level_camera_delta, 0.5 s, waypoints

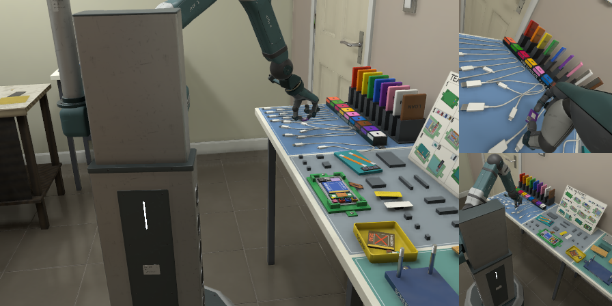R 255 515 1520, -3 100 8, 94 0 35, 12, tips 16 27 108, 19 63 108, 7 45 62. Base. Camera 573, -1 38 92, 100 3 0

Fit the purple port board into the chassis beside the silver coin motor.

R500500499500500500488t499503498i500492496m500499501 B363507442
